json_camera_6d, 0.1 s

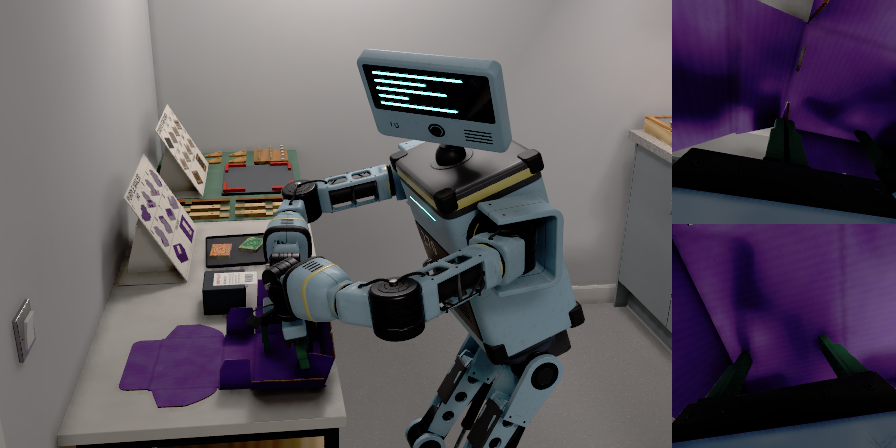R -114 292 1859, 1 93 36, -100 3 -6, 94. L -70 303 1704, 19 91 38, -8 -37 93, 3. Base. Camera 969, -1 -93 -37
{"right": {"position": [-0.114, 0.292, 1.859], "rotation": [0.069, 0.364, -0.929, -0.998, 0.031, -0.062], "gripper": 0.094}, "left": {"position": [-0.070, 0.303, 1.704], "rotation": [-0.980, 0.201, -0.002, -0.077, -0.367, 0.927], "gripper": 0.003}, "base": [0.000, 0.000, 0.000]}

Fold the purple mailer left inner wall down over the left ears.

{"right": {"position": [-0.112, 0.303, 1.864], "rotation": [0.067, 0.364, -0.929, -0.998, 0.034, -0.059], "gripper": 0.094}, "left": {"position": [-0.085, 0.317, 1.710], "rotation": [-0.986, 0.166, -0.024, -0.084, -0.370, 0.925], "gripper": 0.018}, "base": [0.000, 0.000, 0.000]}
